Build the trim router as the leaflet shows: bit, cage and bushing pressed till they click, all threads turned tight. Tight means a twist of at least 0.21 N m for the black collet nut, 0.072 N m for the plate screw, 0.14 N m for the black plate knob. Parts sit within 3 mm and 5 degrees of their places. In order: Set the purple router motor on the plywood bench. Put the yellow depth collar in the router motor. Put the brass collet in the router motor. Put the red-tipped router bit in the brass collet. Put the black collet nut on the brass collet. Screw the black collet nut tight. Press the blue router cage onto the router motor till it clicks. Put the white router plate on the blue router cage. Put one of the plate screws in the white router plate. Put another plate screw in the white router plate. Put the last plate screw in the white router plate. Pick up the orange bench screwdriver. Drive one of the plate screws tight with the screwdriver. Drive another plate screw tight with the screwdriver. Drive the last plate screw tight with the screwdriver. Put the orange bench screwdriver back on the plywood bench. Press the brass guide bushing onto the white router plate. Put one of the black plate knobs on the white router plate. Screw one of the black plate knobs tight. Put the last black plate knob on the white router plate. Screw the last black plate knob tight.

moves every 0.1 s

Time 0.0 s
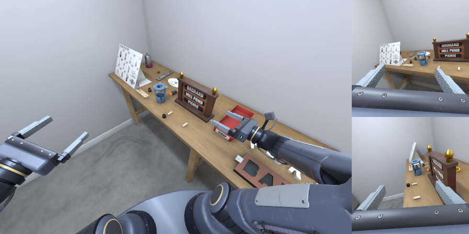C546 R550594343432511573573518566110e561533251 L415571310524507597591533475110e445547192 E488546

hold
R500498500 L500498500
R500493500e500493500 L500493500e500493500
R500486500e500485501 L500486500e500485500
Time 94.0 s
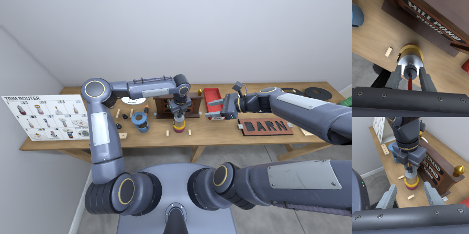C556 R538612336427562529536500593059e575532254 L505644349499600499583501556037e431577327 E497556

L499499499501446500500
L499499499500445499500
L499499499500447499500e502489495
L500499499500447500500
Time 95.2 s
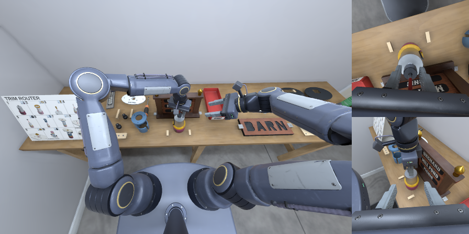C556 R538612336427562529536500593059e575532254 L505644349500600501402500521037e437561318 E497556

L499499499500447499500
L498499499500447500500
L499499499500447500500e510489492
L500499499500447500500
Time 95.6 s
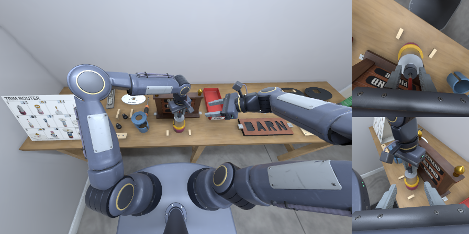C556 R538612336427562529536500593059e575532254 L505644349500600501415500447037e441556315 E497556

L499500499500447499500
L499499499500447499500e509491492
L499499499500448500500
L500499499500446500500
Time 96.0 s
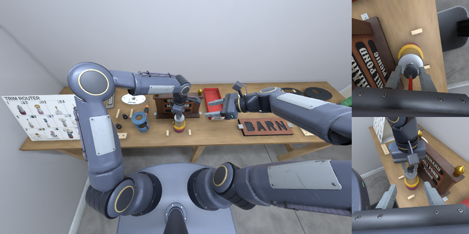C556 R538612336427562529536500593059e575532254 L505644349499600501476500403037e445551311 E497556

L500499499500447500500e511492492
L499499499501458500500
L499499499501480500500
L499499499500494500500
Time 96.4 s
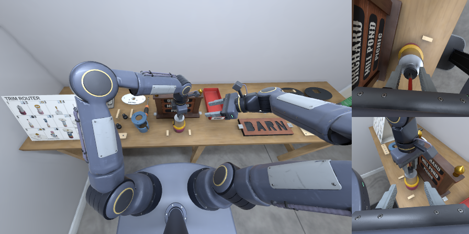C556 R538612336427562529537500593059e575532254 L505644349499600501524501403037e449549308 E497556

L499500499
L499500499500501500463
hold
hold
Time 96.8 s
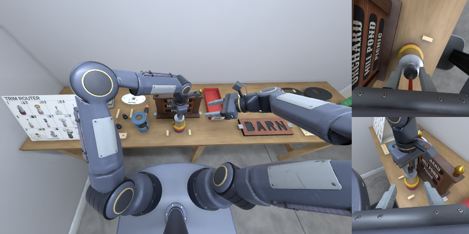C556 R538612336427562529536500593059e575532254 L505644349499600501524501403035e449549308 E497556

hold
hold
hold
L499500500500511500500
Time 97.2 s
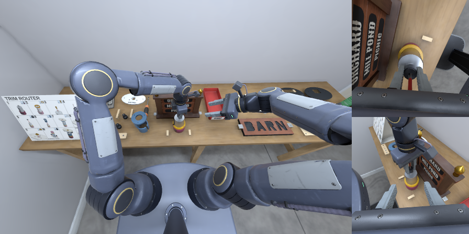C556 R538612336427562529537500593059e575532254 L505644349499600501522501403026e449549309 E497556

L499500500500532500500
L499500500500547500500e488509509
L499500499500553500500
L499500500500555500500
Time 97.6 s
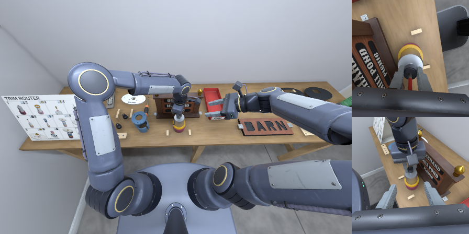C556 R538612337427562529537500593059e575532254 L505644349500600501458501409026e445552311 E497556

L499501500500554500500e488511510
L499501500500554500500
L499501499501554500500
L499501499501554500500e489513510
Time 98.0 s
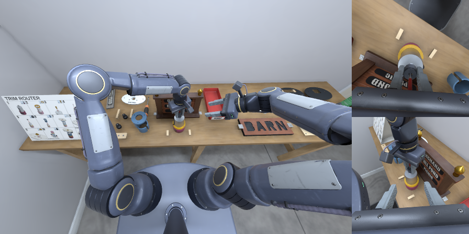C556 R538612337427562529537500593059e575532254 L505644349500600501406501465026e441556315 E497556

L499500500500555500500
L499500500500553500500
L500501499500554500500e491514510
L500501499501554500500
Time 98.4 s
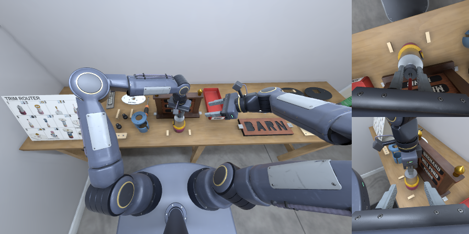C556 R538612336427562529536500593059e575532254 L505644349501600500408501540026e436561319 E497556

L499501499500555500500
L499500500500554500500e493516509
L499501499500554500500
L499501499500553500500
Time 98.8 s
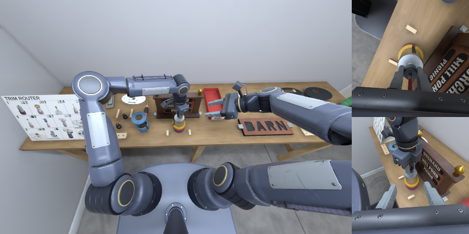C556 R538612336427562529537500593059e575532254 L505644349501600499463501593026e433567322 E497556

L499501499501553500500e495515509
L499501499501554500500
L499501499500555500500
L499501499500554501500e497515507
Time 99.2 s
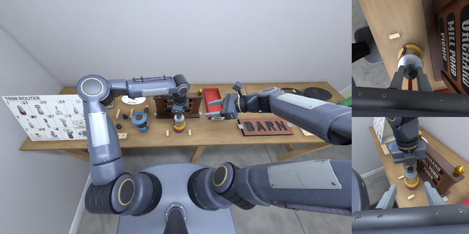C556 R538612336427562529536500593059e575532254 L505644349500600499539501592026e431572325 E497556

L499501499501554500500
L499501499500554500500
L499501499500553500500e498514506
L499501499500554500500
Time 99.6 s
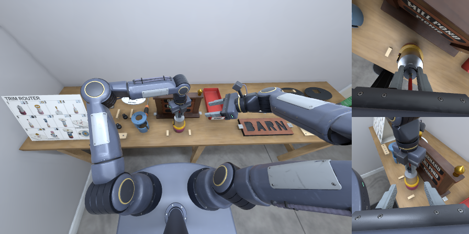C556 R538612336427562529537500593059e575532254 L505644349500600499592501538026e430578327 E497556

L499501499500553501500e499514506
L499501499501553500500
L499501499501553500500e499513505
L499501499500543501500
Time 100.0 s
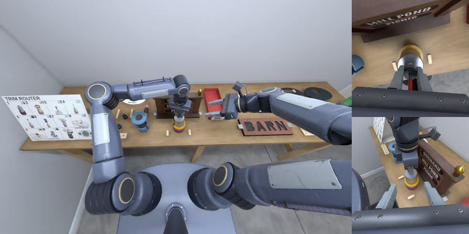C556 R538612336427562529537500593059e575532254 L505645349499600500594500465026e430583329 E497556

L499501499500522500500
hold
hold
L499501499500500500511
hold
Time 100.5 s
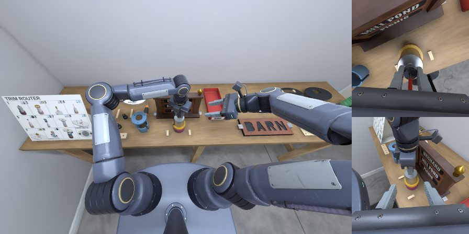C556 R538612336427562529537500593059e575532254 L505645349499600500589500454026e430584330 E497556

hold
hold
hold
hold
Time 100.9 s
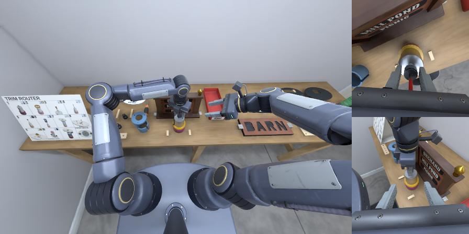C556 R538612336427562529537500593059e575532254 L505645349499600500589500454037e430584330 E497556

L499498499501496500500
L499498499500479500500
L500498499500459500500e502494498
L500499499500449500500
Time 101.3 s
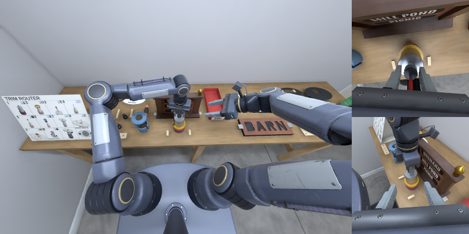C556 R538612336427562529537500593059e575532254 L505644349499600500600501491037e430582329 E497556

L500499499500446500500
L499499499500446500500e502488495
L499499499500446500500
L500499499500446500500e502490496
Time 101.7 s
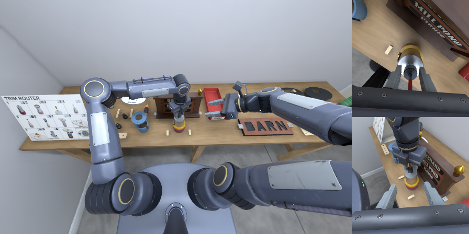C556 R538611336427562529537500593059e575532254 L505644349499600499577501564037e431577327 E497556

L500499499500447500500
L500500499500447499500
L499500499500447500500e502488494
L499499498500447500500
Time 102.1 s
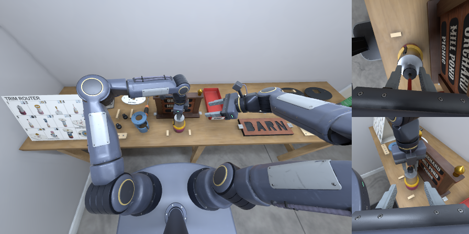C556 R538612336427562529536500593059e575532254 L505644349500600499510501599037e432572325 E497556

L500499498500446500500
L499499499500446500500e504488493
L500499499500447500500
L499499499500446499500
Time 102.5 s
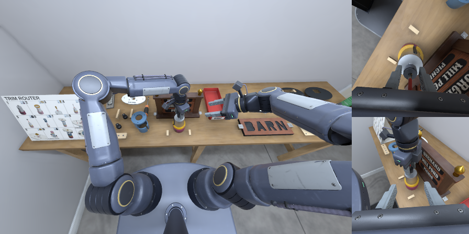C556 R538611336427562529537500593059e575532254 L505644349501600500437501578037e434566322 E497556

L500499499500447499500e506487493
L499499499500448500500
L499500499500447500500e508489493
L499499499500447500500
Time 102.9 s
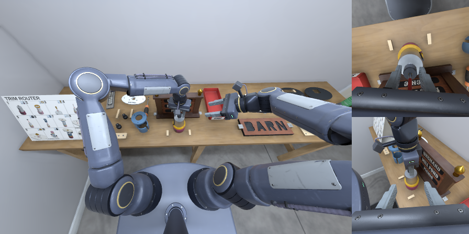C556 R538612336427562529537500593059e575532254 L505644349501600500401501512037e437560318 E497556

L500499499500447500500
L500499499500447500500e509489493
L499500499500446499500
L499499499500446500500
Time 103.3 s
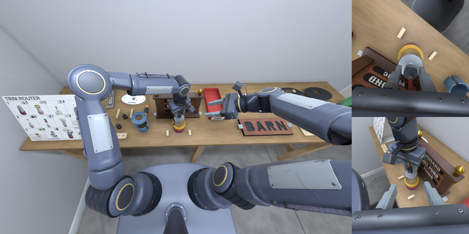C556 R538612336427562529536500593059e575532254 L505645349500600501421501439037e441556315 E497556

L499499499501446500500e510490491
L500499499501447500500
L499499499500446499500
L499499499500448499500
